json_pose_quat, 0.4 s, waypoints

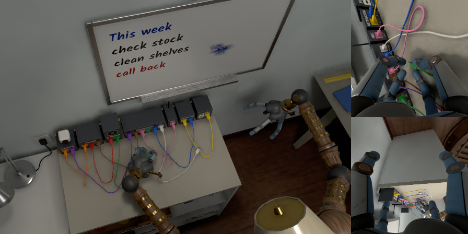R 743 -405 95, 9 49 -86, -59 73 35, 195, tips 0 -110 179, 109 0 179, 0 109 179, -109 0 179. L 752 233 29, 66 -44 -62, -75 -34 -56, 31, tips 0 24 179, 26 0 179, 0 -26 179, -26 -1 178. Base. Camera 67 357 1755, 44 -17 -88, -29 -96 4
{"right": {"position": [0.743, -0.405, 0.095], "rotation": [0.121, -0.289, 0.921, 0.231], "gripper": 0.195, "thumb": [0.000, -0.110, 0.179], "index": [0.109, 0.000, 0.179], "middle": [0.000, 0.109, 0.179], "ring": [-0.109, 0.000, 0.179]}, "left": {"position": [0.752, 0.233, 0.029], "rotation": [0.046, -0.692, 0.573, -0.436], "gripper": 0.031, "thumb": [0.000, 0.024, 0.179], "index": [0.026, 0.000, 0.179], "middle": [0.000, -0.026, 0.179], "ring": [-0.026, -0.001, 0.178]}, "base": [0.000, 0.000, 0.000]}

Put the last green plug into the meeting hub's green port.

{"right": {"position": [0.743, -0.405, 0.094]}, "left": {"position": [0.752, 0.233, 0.025], "rotation": [0.043, -0.694, 0.573, -0.435], "gripper": 0.021, "thumb": [0.000, 0.022, 0.179], "index": [0.020, 0.000, 0.179], "middle": [0.000, -0.019, 0.179], "ring": [-0.022, 0.000, 0.179]}}
